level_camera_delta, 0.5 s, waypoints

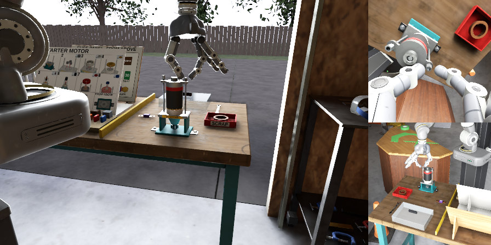R 9 120 814, 0 100 0, 96 0 29, 16, tips 0 -20 176, 30 122 159, 0 19 178, -30 122 159. Base. Camera 329, 0 34 94, 100 -1 0

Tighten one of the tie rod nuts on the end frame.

R499503501500423500488t500506499i500501498m500492499r500501499 B500500500
